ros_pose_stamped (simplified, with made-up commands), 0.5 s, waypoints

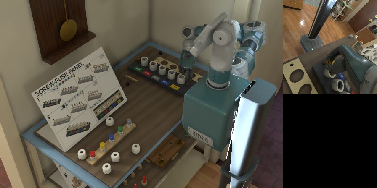R 371 -374 88, -1 0 -100, -49 87 0, 9, tips 15 33 124, 24 58 125, 6 58 125, -10 42 56, -22 42 51. Base. Camera -354 931 1309, 46 -58 -67, -79 -62 0
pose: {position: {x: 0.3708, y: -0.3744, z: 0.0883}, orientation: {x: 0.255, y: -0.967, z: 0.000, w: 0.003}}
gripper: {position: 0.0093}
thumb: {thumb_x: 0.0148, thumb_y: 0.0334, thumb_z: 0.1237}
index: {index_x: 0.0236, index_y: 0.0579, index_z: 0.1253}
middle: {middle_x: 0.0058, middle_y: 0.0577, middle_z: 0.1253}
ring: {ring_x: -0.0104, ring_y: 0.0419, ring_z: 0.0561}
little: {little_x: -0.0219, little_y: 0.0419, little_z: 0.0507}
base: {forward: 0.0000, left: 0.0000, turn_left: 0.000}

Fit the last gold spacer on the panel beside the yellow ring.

pose: {position: {x: 0.3707, y: -0.3744, z: 0.0810}, orientation: {x: 0.255, y: -0.967, z: 0.000, w: 0.003}}
gripper: {position: 0.0000}
thumb: {thumb_x: 0.0161, thumb_y: 0.0471, thumb_z: 0.1196}
index: {index_x: 0.0220, index_y: 0.0497, index_z: 0.1225}
middle: {middle_x: 0.0056, middle_y: 0.0516, middle_z: 0.1223}
ring: {ring_x: -0.0102, ring_y: 0.0418, ring_z: 0.0563}
little: {little_x: -0.0215, little_y: 0.0419, little_z: 0.0506}
base: {forward: -0.0001, left: -0.0001, turn_left: 0.000}
